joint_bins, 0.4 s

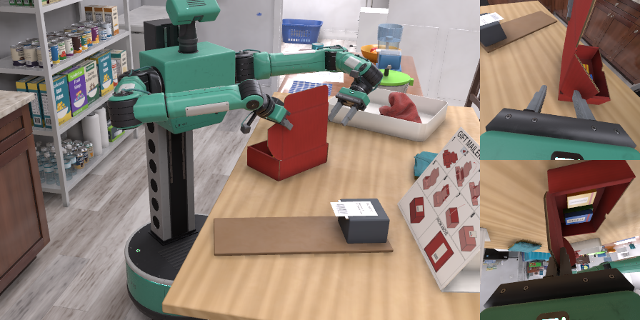R joints 100 33 -88 93 -54 54 -41, 614 21 192, -1 76 -65, -100 -4 -3, 3. L joints 99 62 -92 93 137 -69 -65, 613 262 159, 4 -77 -64, -100 -2 -3, 53. Torso joints 527. Base. Camera 1825 -1113 838, -72 56 -42, 61 79 1

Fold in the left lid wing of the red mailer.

128 128 128 128 128 128 128 0 127 120 130 140 121 141 144 76 128 128 128 128
